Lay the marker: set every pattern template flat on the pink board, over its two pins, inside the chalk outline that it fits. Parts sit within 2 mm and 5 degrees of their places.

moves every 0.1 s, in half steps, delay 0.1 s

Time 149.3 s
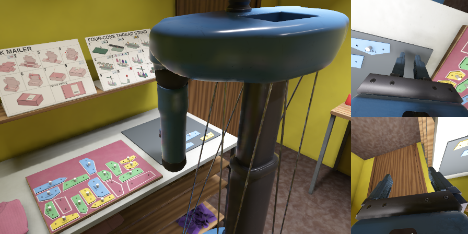C527 R612665597471582549414500449094e590651508 L490692535499600499426499433026e494651457

L578510580
L563518566501498498500
L537514537
L513504512
L502500501
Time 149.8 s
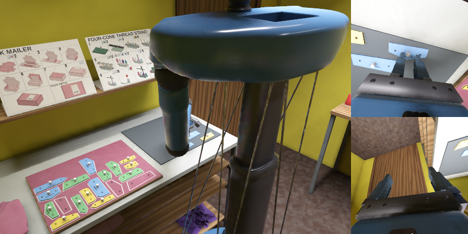C527 R612665597471582549414500449094e590651508 L508695553499600499426499432026e498647475

hold
L500504500
L499518502
L499532502
L500532500
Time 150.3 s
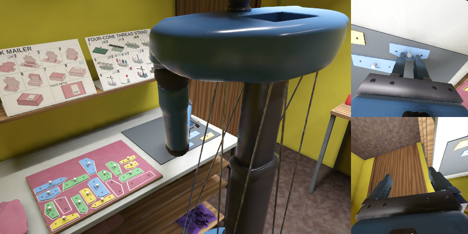C527 R612665597471582549414500449094e590651508 L508697553500600500427500432026e498647475

L500522500
L500510500
hold
hold
L500500500500500500474
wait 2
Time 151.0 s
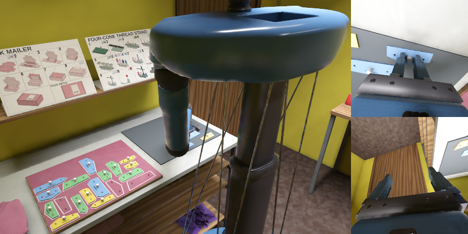C527 R612665597471582549414500449094e590651508 L508702554500600500427500432026e498647475

hold
hold
hold
hold
hold
L500466500
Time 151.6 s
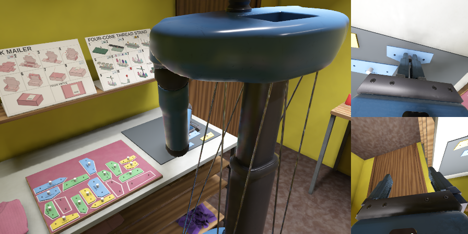C527 R612665597471582549414500449094e590651508 L508702554500600500427500432011e498647475

L495436494500502500500
L465446464500510500500
L431472432500520500500
L416488415500534500500
L414496411499546502500
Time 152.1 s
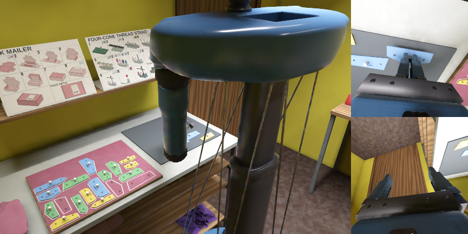C527 R612665597471582549414500449094e590651508 L499691544500600501419501441011e496649468

L415500413499552502500
L416502415499554502500
L414502414499554502500
L414502414499554502500
L414500414499554502500
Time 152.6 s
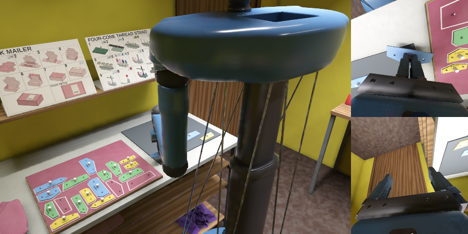C527 R612665597471582549414500449094e590651508 L475691520501600500401501486011e495651447

L414500414499554502500
L414502414499554502500
L414502414499554502500
L414500414499554502500
L414502414499552502500
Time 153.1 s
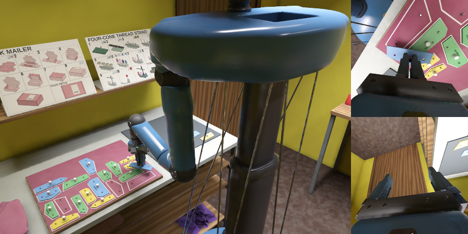C527 R612665597471582549414500449094e590651508 L452691497501600501407501536011e503650439

L414502414499554502500
L416502415498554503500
L424510424498546503500
L439520438499538502500
L465516464499524502500
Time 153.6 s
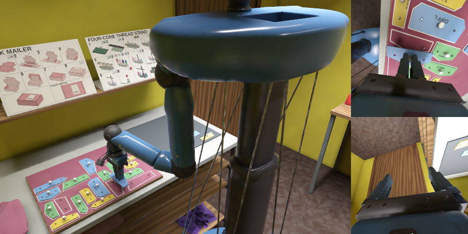C527 R612665597471582549414500449094e590651508 L431692475500600500433500574011e503651445

hold
L498500499
hold
L500502500
L500512500
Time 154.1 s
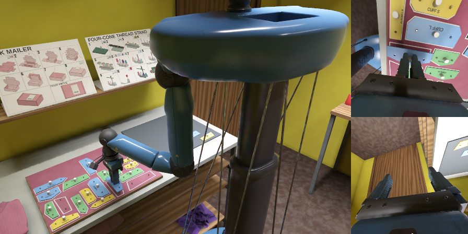C527 R612665597471582549414500449094e590651508 L428694472500600500438500578011e502651447

L499522502
L500524500
L500522500
L500514500500498500500
L500504500
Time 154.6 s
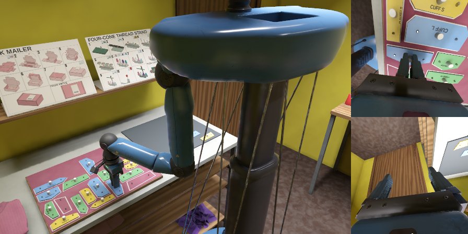C527 R612665597471582549414500449094e590651508 L427699472500600500438500578011e502651446

hold
hold
L500500500500500500515
hold
hold
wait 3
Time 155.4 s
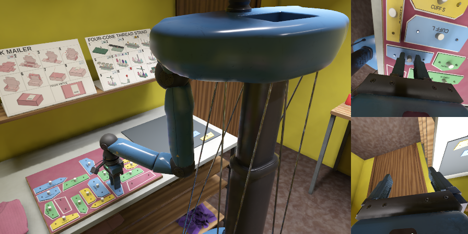C527 R612665597471582549414500449094e590651508 L427699472500600500437500578026e503651446

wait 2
L500474500
L505454506
L531462538500494500500
L561482575500486500500
L575492590500474500500
